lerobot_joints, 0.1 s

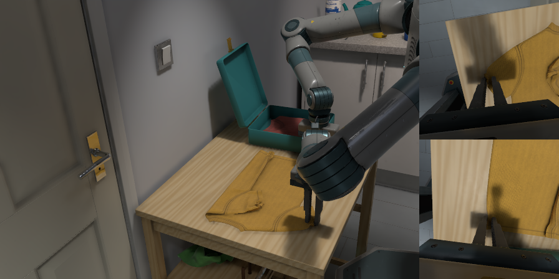R joints 78 19 -121 125 -121 70 39, 373 -59 14, 0 0 -100, 97 -26 0, 14. L joints 68 52 -110 132 53 -73 -17, 370 244 14, 0 0 -100, 97 -26 0, 17. Torso joints 753. Base. Camera 343 1317 858, 26 -85 -47, -96 -25 -7
{"right_j1.pos": 78.1, "right_j2.pos": 19.1, "right_j3.pos": -120.8, "right_j4.pos": 124.6, "right_j5.pos": -120.9, "right_j6.pos": 69.6, "right_j7.pos": 39.3, "right_grip.pos": 11, "left_j1.pos": 67.7, "left_j2.pos": 52.3, "left_j3.pos": -110.2, "left_j4.pos": 132.2, "left_j5.pos": 52.9, "left_j6.pos": -73.0, "left_j7.pos": -16.8, "left_grip.pos": 13, "t1.pos": 753.5, "forward.pos": 0.0, "left.pos": 0.0, "turn_left.pos": 0.0}

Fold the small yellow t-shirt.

{"right_j1.pos": 78.1, "right_j2.pos": 19.4, "right_j3.pos": -120.9, "right_j4.pos": 124.0, "right_j5.pos": -120.6, "right_j6.pos": 69.2, "right_j7.pos": 38.5, "right_grip.pos": 9, "left_j1.pos": 67.9, "left_j2.pos": 51.9, "left_j3.pos": -110.1, "left_j4.pos": 131.1, "left_j5.pos": 53.8, "left_j6.pos": -72.5, "left_j7.pos": -17.5, "left_grip.pos": 10, "t1.pos": 752.9, "forward.pos": 0.0, "left.pos": 0.0, "turn_left.pos": 0.0}
